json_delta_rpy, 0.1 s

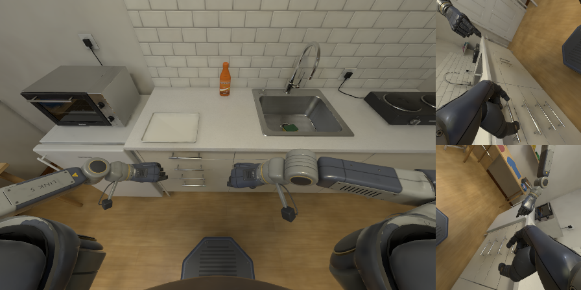R 323 -78 1044, 29 0 -96, 1 100 0, 23, tips 15 21 124, 15 73 125, 6 44 74, -10 40 66, -21 39 60. L 397 263 952, 44 0 -90, 1 100 0, 32, tips 15 -14 125, 15 -79 125, 6 -44 74, -10 -40 66, -22 -39 59. Base. Head 0 52. Camera 108 1 1542, 62 0 -78, 0 -100 0

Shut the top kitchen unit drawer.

{"done": true}
